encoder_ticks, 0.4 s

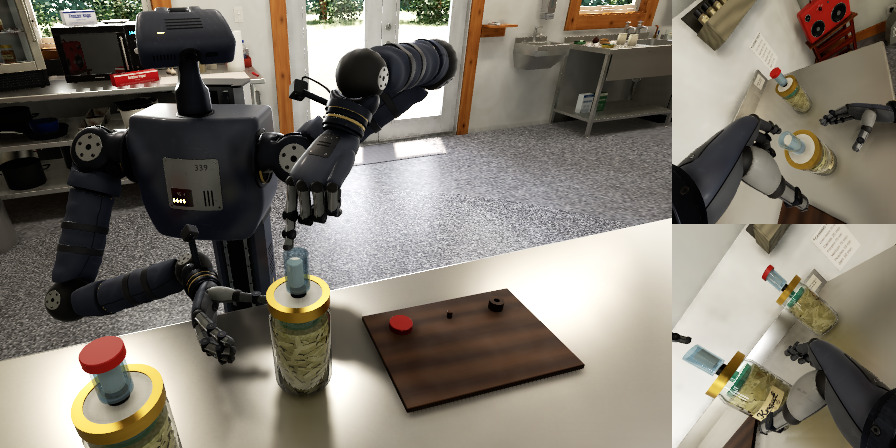R joints 35 9 -80 118 -37 -59 156, 406 198 89, 26 97 0, 97 -26 -1, 96, tips 15 -12 123, 21 106 124, 4 106 125, -13 107 122, -28 103 103. L joints 21 125 1 121 132 -56 -2, 391 313 265, 0 0 -100, -89 46 0, 71, tips 15 12 123, 15 -105 124, 7 -43 74, -10 -41 65, -22 -39 59. Torso joints 647. Camera 937 420 568, -87 -12 -48, -13 99 -2
2449,2154,1134,3392,1625,1381,3819,96,15,-12,123,21,106,124,4,106,125,-13,107,122,-28,103,103,2290,3474,2061,3425,3554,1415,2025,71,15,12,123,15,-105,124,7,-43,74,-10,-41,65,-22,-39,59,647

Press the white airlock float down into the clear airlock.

2449,2154,1134,3392,1625,1381,3819,96,15,-12,123,21,106,124,4,106,125,-13,107,122,-28,105,102,2328,3462,2027,3445,3541,1409,2026,71,15,12,123,15,-105,124,7,-43,74,-10,-41,66,-21,-39,59,647
